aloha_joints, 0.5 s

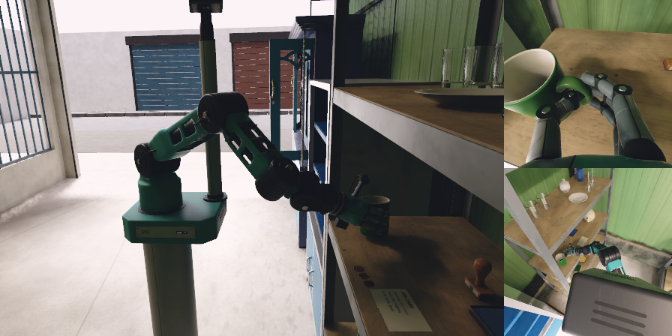R joints -49 58 79 -50 -4 53, 291 660 81, -25 87 -42, 96 26 -1, 4, tips 0 -9 121, 19 0 121, 0 10 122, -19 6 123. Camera 1144 401 458, -96 -7 -27, -7 100 -2
[-0.851, 1.010, 1.379, -0.866, -0.074, 0.923, 0.04, 0.000, -0.009, 0.121, 0.019, 0.000, 0.121, 0.000, 0.010, 0.122, -0.019, 0.006, 0.123]

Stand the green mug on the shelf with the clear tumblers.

[-0.847, 0.995, 1.389, -0.869, -0.069, 0.933, 0.00, 0.000, 0.012, 0.108, 0.019, -0.007, 0.118, 0.000, -0.003, 0.117, -0.019, -0.006, 0.117]
